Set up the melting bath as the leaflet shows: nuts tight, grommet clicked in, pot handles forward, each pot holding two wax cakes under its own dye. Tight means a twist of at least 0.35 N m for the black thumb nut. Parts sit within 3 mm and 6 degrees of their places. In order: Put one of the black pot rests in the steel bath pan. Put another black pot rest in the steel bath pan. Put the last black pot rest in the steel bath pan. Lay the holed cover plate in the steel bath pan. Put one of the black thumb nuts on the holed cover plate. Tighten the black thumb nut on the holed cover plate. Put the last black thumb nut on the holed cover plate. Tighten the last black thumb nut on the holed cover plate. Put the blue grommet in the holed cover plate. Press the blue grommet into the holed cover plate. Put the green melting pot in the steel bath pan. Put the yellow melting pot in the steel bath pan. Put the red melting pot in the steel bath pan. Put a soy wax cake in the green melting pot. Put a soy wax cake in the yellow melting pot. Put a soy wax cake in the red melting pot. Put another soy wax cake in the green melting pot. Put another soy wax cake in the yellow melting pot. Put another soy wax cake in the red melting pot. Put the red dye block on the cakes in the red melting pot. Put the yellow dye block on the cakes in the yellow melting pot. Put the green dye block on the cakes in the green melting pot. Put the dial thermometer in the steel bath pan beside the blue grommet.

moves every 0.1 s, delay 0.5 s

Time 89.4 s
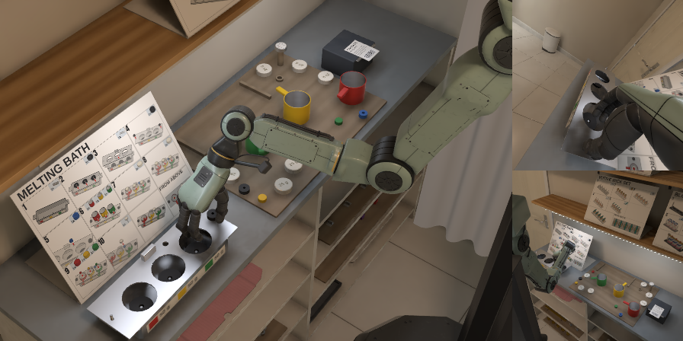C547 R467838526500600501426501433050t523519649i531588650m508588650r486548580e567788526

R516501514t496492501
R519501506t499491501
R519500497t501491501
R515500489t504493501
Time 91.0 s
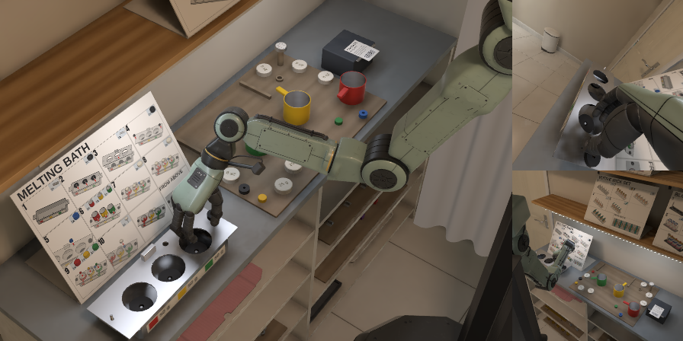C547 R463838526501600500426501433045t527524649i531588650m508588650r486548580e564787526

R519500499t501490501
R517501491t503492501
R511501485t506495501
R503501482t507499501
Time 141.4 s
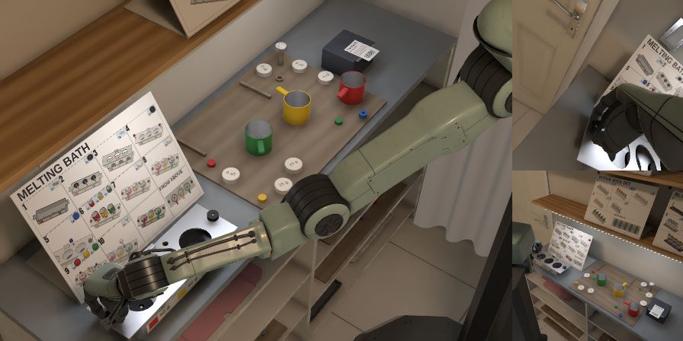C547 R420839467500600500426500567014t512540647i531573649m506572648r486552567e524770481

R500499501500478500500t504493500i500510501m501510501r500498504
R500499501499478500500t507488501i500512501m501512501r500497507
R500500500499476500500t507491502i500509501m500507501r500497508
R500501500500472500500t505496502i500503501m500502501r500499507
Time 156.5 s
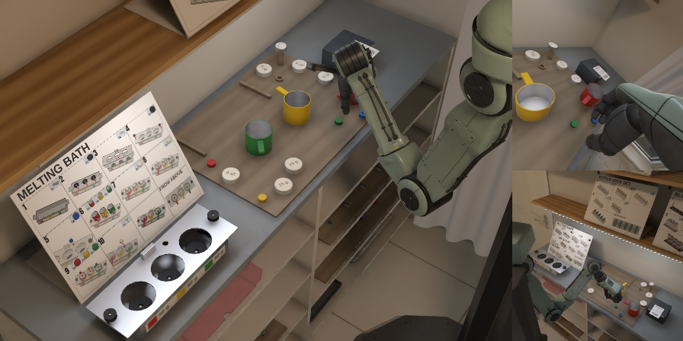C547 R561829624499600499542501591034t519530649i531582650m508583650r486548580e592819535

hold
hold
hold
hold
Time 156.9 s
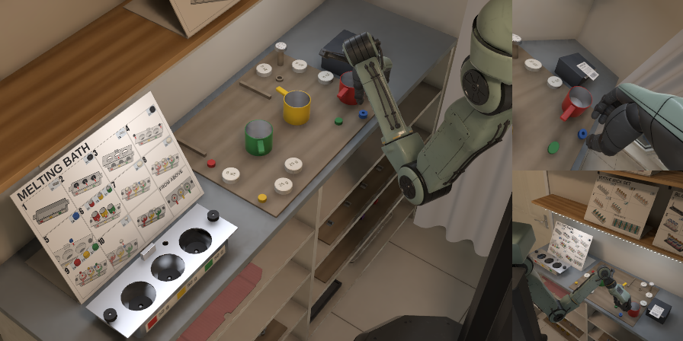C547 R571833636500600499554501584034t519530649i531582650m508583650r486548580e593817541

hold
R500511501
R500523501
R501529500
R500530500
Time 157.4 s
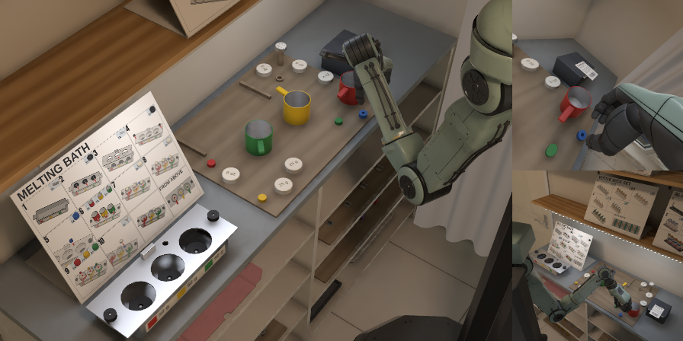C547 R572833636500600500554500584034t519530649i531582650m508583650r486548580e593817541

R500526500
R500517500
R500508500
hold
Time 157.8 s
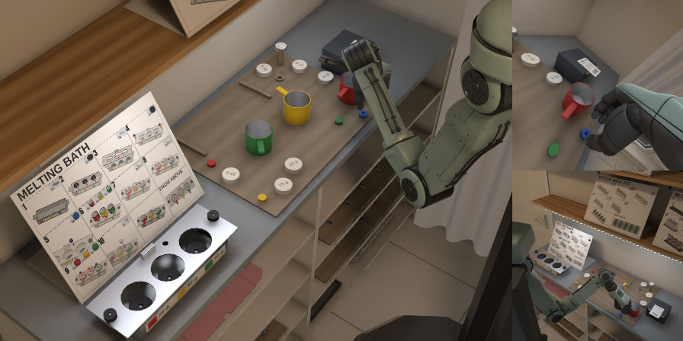C547 R572840636500600500554500584034t519530649i531582650m508583650r486548580e594818540

R500500500
hold
Rt500504500i500498500m500498500
Rt500507500i500495500m500495500
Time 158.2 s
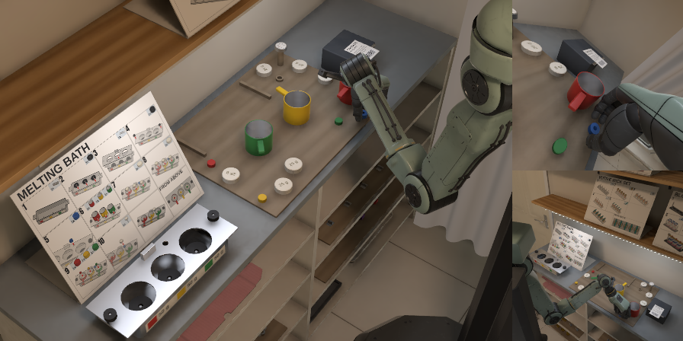C547 R572849636500600499554500584034t519530649i531582650m508583650r486548580e596819536

Rt500507500i500495500m500495500
Rt500506500i500495500m500495500
Rt500506500i500495500m500495500
Rt500506500i500495500m500495500
Rt500506500i500495500m500494500
Rt500500499i500494500m500500499
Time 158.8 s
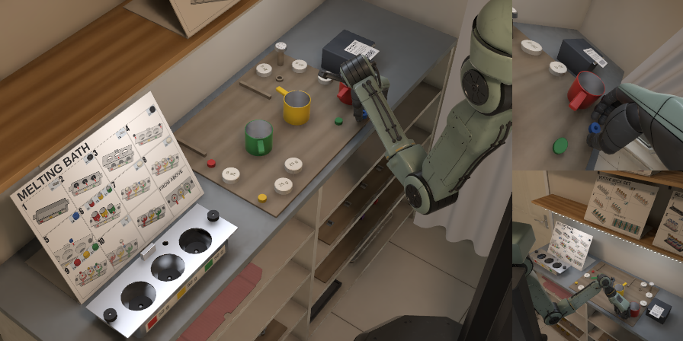C547 R572850636500600500554500584026t519534649i531579650m508580650r486548580e596819536

Rt500507497i499498499m500497498
Rt501512496i499497498m500495497r500500497
R500498500t501515496i499497498r500500496
R500486499t501511498
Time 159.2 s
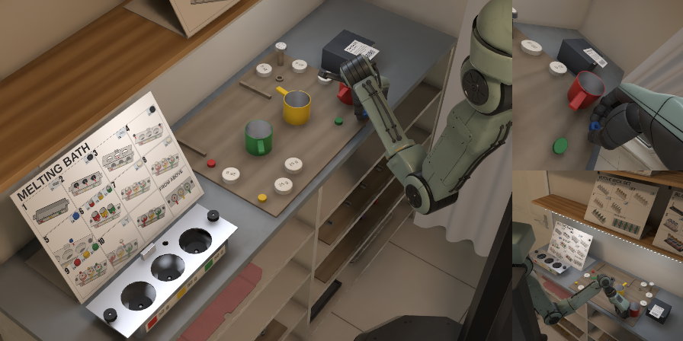C547 R572850636500600500554500584016t520539650i531574650m508575650r486548580e596819536

R500472499r500500496
R499461499t501510497
R497456497500499500500t501512496i499494498m499494498r500500497
R491455492500497500500t501513496m499493498r500501497
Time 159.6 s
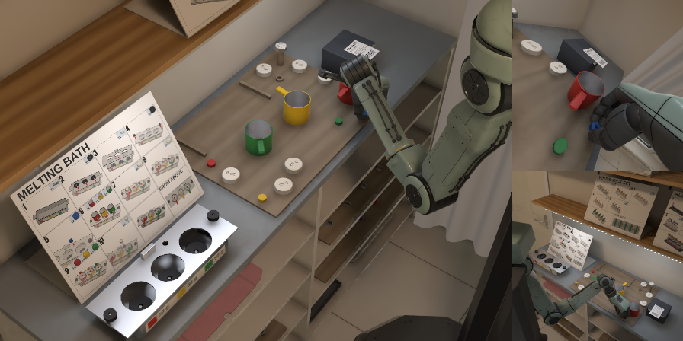C547 R572850636500600500554500584014t520541649i531573650m508575650r486548578e596819536

R484460485499495500500t501513496r500501497
R474475475499492500500r500501497
R465492466499489500500m500493497r500501497
R460500461499487500500
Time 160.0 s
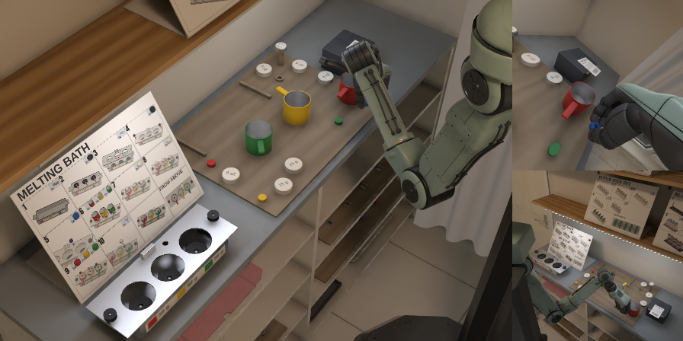C547 R571836636500600500554500584014t520541649i531573650m508575650r487548574e594818539

R459501460499487500500
R460500461500487500500r500502499
R460501461499487500500
R460501461499487500500
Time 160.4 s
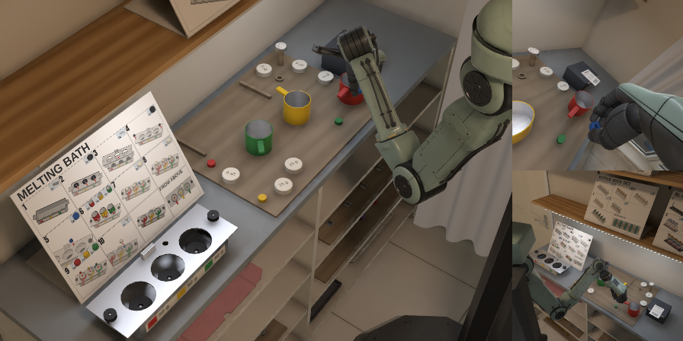C547 R562822628500600501546500589013t520541649i531573650m508574650r486550570e590817542

R460501461499487501500
R460501461499487501500
R460500461499487500500
R460500461499488500500
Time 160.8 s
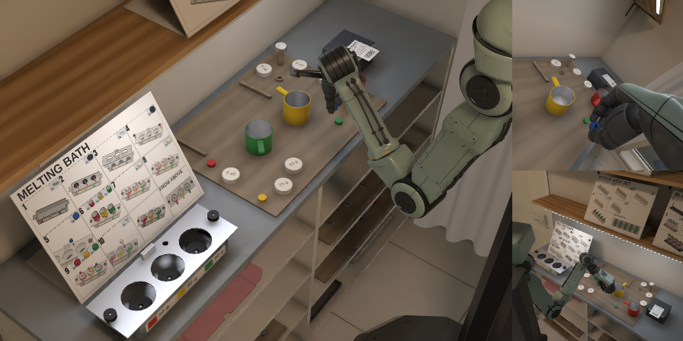C547 R545822611500600501528499596013t520541649i531573650m508574650r486551568e588818533

R459501461499489501500
R459501461499490501500
R460500461499491501500
R460500461499493501500
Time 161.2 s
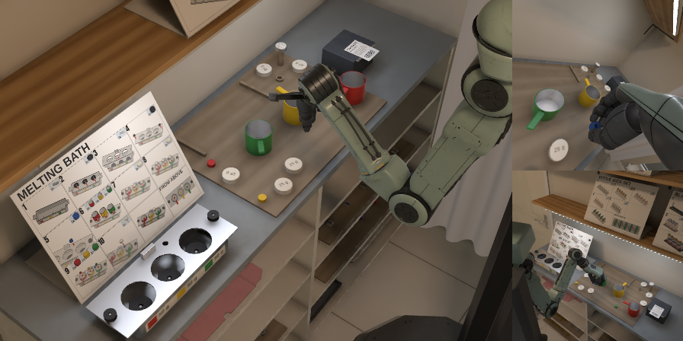C547 R527822595501600501509499600013t520541649i531573650m508574650r486552568e586819528

R459500461499495500500
R460501461499496500500
R460501462499497501500
R460500462499498501500
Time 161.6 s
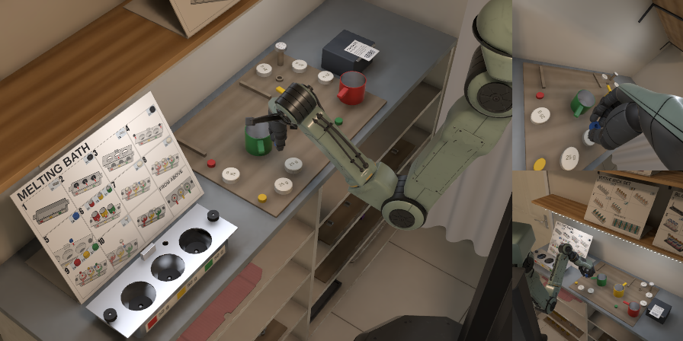C547 R509822578500600501493499600013t520541649i531573650m508574650r486552568e580818524

R460499461499498501500
R461500461499498501500
R461500462499498500500
R460499462500498500500
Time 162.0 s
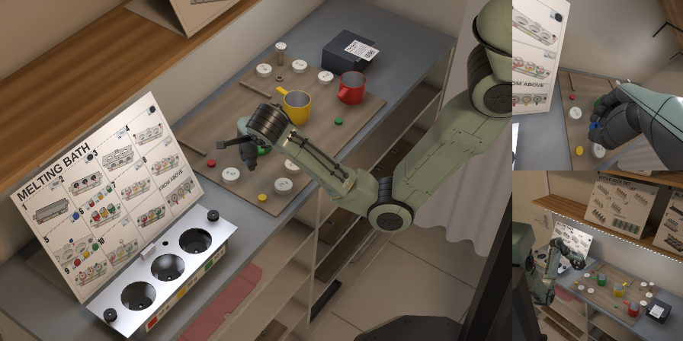C547 R491823561501600501486499599013t520541649i531573650m508574650r486552568e570815520

R460499462500498501500
R461500462499498501500
R461501462499498501500
R463507465500498501500
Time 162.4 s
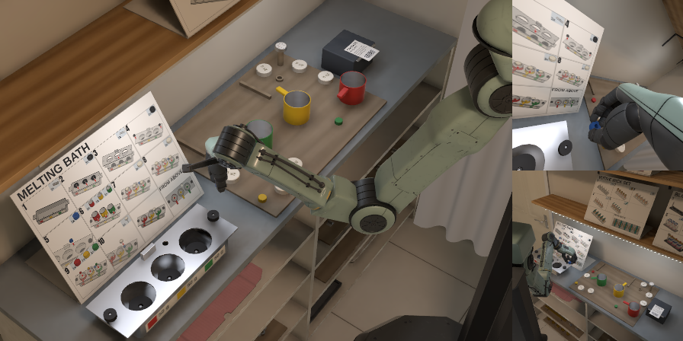C547 R473823545500600500484500599013t520541649i531573650m508574650r486552568e558810515

R469515470500498501500
R481522481
R493524493
R499515499
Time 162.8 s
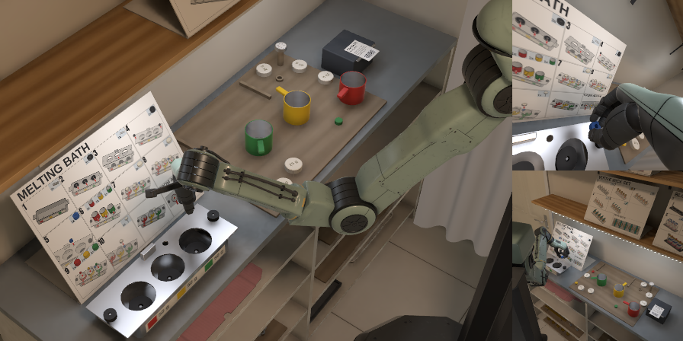C547 R456823528501600500481500598013t520541649i531573650m508574650r486552568e545801508

R500505501
hold
hold
hold
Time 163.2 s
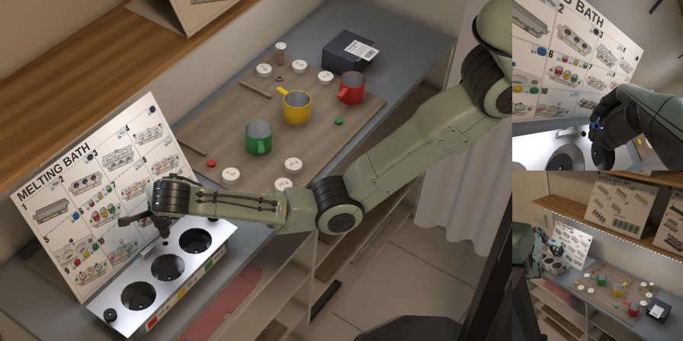C547 R444830517501600501479499598013t520541649i531573650m508574650r486552568e537793502

hold
hold
R501505499
R501510498
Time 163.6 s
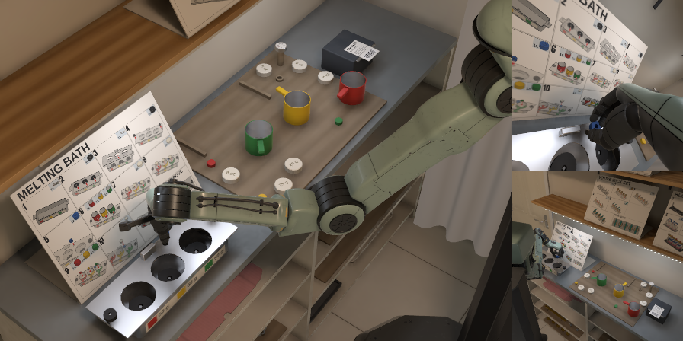C547 R444832517500600500479500598013t520541649i531573650m508574650r486552568e537794502

R500511498
R500509499
R500506500t500513496i498493498
hold
hold
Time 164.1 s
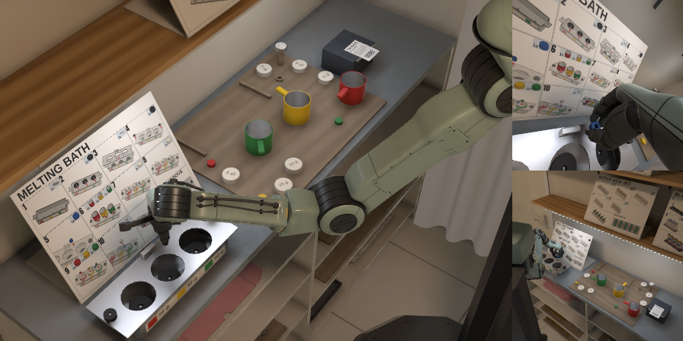C547 R444833517500600500479500598013t520541649i531573650m508574650r486552568e538794502

Rt500509497i499495498m500495498
hold
R500503500
R500505500i499496499
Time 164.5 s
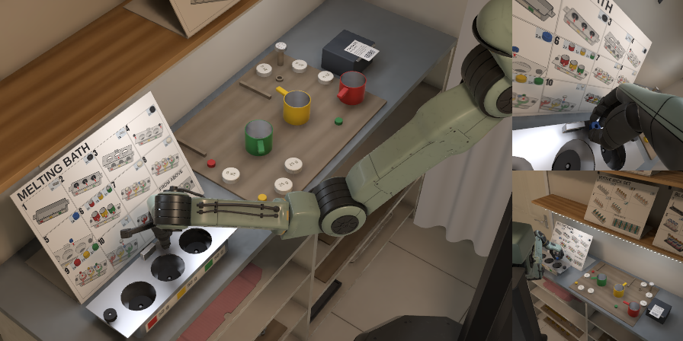C547 R444837517500600500479500598013t520541649i531573650m508574650r486552568e538794502

hold
R500501500
hold
hold
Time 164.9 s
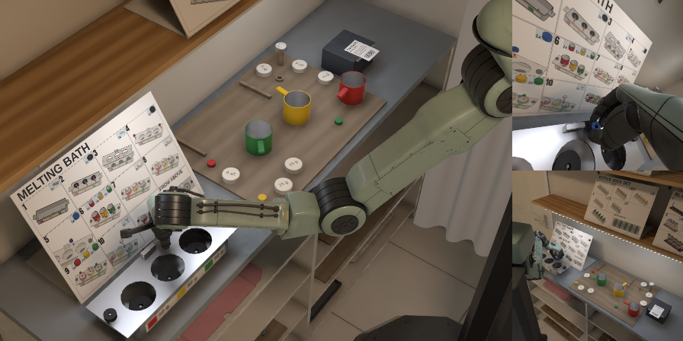C547 R444837517500600500479500598014t519541649i531572649m508574650r486552568e538794502

Rt500505499i500498499m500498499
R500499500t500499500i500499500m500499500
R500498500i500501500m500501500
R500497500
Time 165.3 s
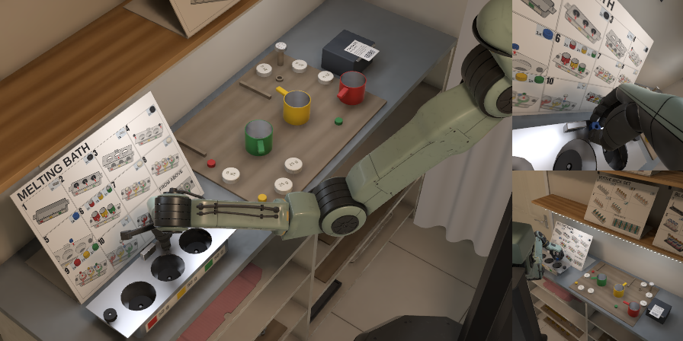C547 R444839517500600500479500598014t519541649i530573650m508574650r486552568e538795502

R500495500t500500499i500502500m500501500
R500492500t500499500m500501500
R500490500t500495500i500505500m500505500r500500501
R500490500t500491500i500508500m500509499r500498505
R500494500t500493500i500507500m500506500r500497508
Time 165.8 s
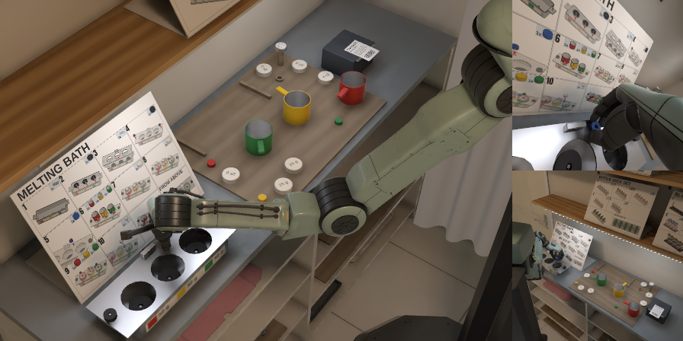C547 R444838517500600500479500598016t519539649i531573650m508575650r486552568e538795502

R500498500i500503500m500502500r500497508
Rr500499506
Rr500499504
Rr500500503
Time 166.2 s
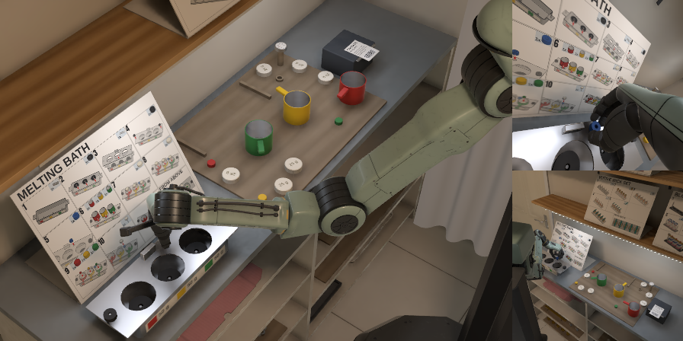C547 R444835517500600500479500598020t519538649i531576650m508577650r486552568e538794502

hold
hold
R498500509
R497500518
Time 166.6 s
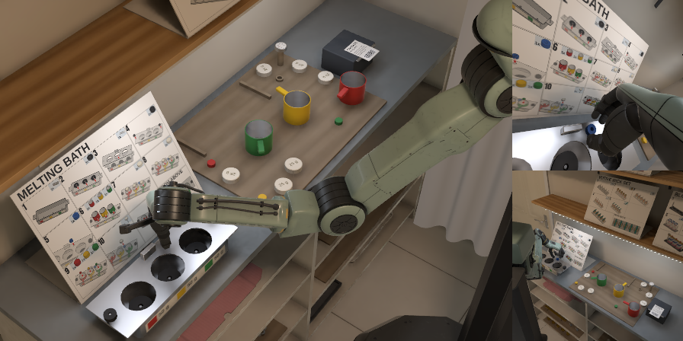C547 R444834517500600500479500598033t519531649i531582650m508583650r487549577e538794502

R497504518
R498508514
R499509507
R499508502
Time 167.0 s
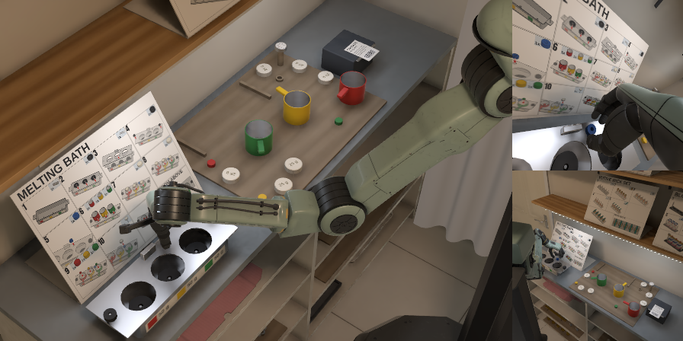C547 R444834517500600500479500598033t519531649i531582650m508582650r486549580e538794502

R500511500500500500500
R500513500t502501500
R501513501
hold
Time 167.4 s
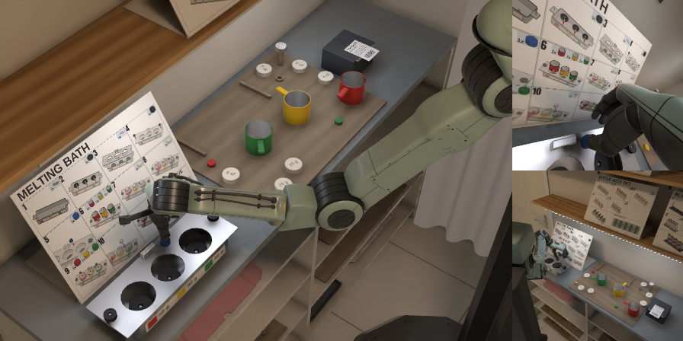C547 R443836524500600500479500598033t519530649i531582650m508582650r486549580e537794505

Rt503500501
hold
R500511501t503500501
R500504500
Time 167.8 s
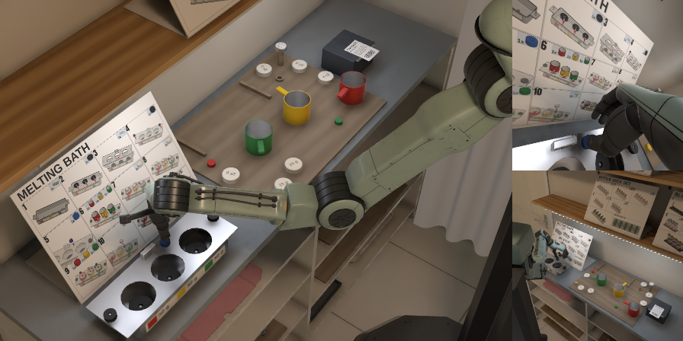C547 R442836524499600499479501598032t518531648i531582650m508582650r486549580e537794506

R501497499t504500501
R501494492
R503492484t501500500
R505494482t498500499
R504498485
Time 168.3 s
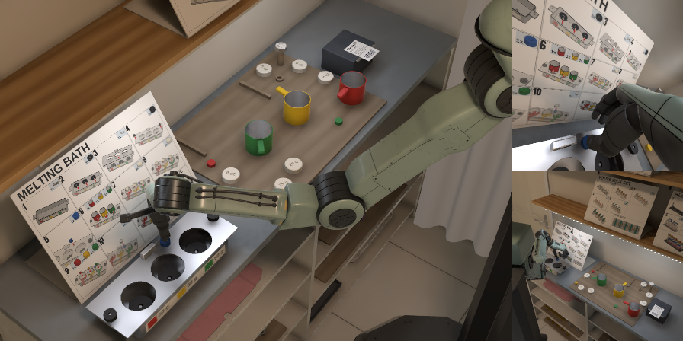C547 R443836524499600498479502598033t519530649i531582650m508582650r486549580e537794506

R501501491
hold
hold
hold
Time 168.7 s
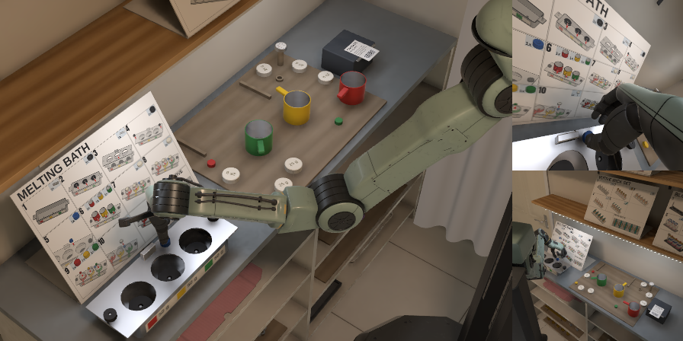C547 R443834520500600500479500598033t522530649i531582650m508582650r486549580e537794504

hold
hold
hold
R504492508500496500500t500496500i500504500m500504500
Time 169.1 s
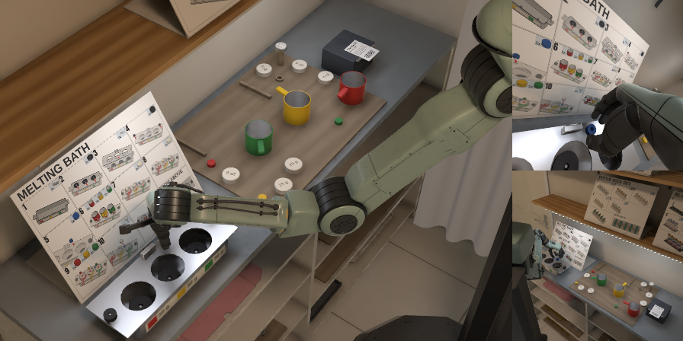C547 R444834517500600500479500598033t520530648i531582650m508582650r486549580e538794502

R510485517500491500500t500492500i500508500m500508500
R516486526500486500500t500489500i500511500m500510500
R519490533500483500500t500489500i500511500m500511500
R520494535500481500500t500489500i500511500m500511500
R520497535500481500500t500489500i500511500m500511500
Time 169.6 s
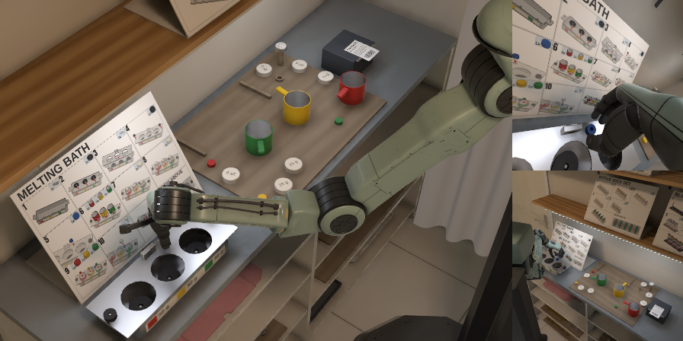C547 R444834517500600500479500598033t520530648i531582650m508582650r486549580e538794502

R520499535500481500500t500488500i500511500m500511500
R520499535500481500500i500508500m500508500
R521500535500482500500
R521500535500482500500
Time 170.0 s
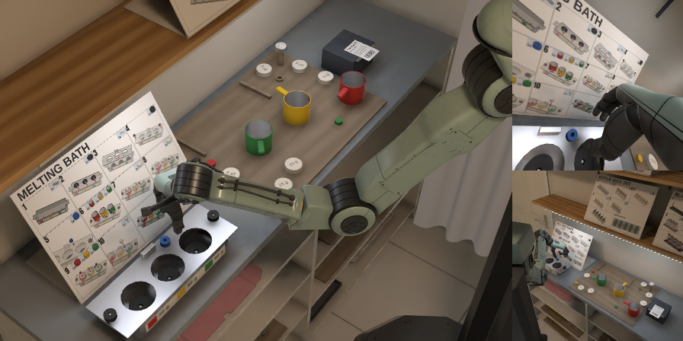C547 R450828527500600500460500592054t520520648i531593650m508593650r486549580e546802508

R520500535500481500500
R519500535500481500500
R520501535500482500500
R520500535500482500500
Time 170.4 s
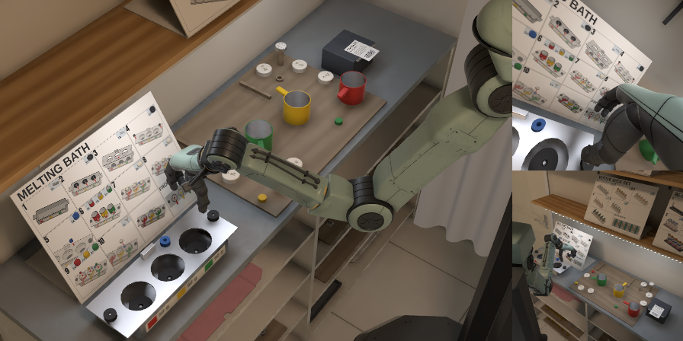C547 R459827542500600500435500576080t519507649i531606650m508606650r486549580e558810517

R520500535501482500500
R520500535501481500500
R520501535500481499500
R520500535500482499500
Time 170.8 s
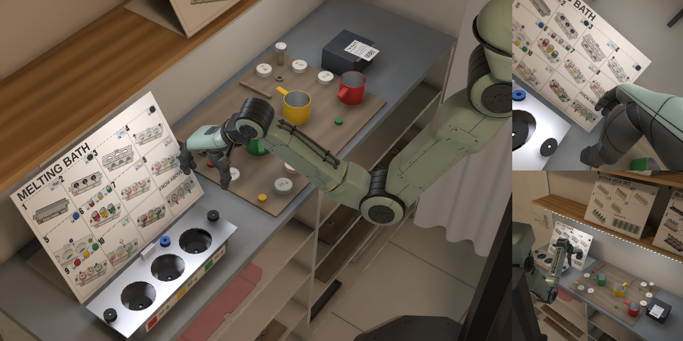C547 R468827558500600500416500554083t519505648i531607650m508607650r486549580e568814525

R520500535500482500500
R520500535500481500500
R520500535500481500500
R520500535500482499500
